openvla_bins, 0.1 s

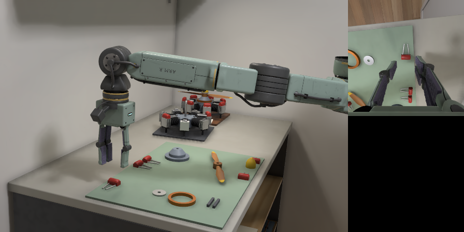R -149 106 1069, -5 97 24, -89 -15 44, 45. Base. Camera 442, 5 -97 -24

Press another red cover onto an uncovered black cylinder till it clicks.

128 130 128 128 128 128 96 128 128 128
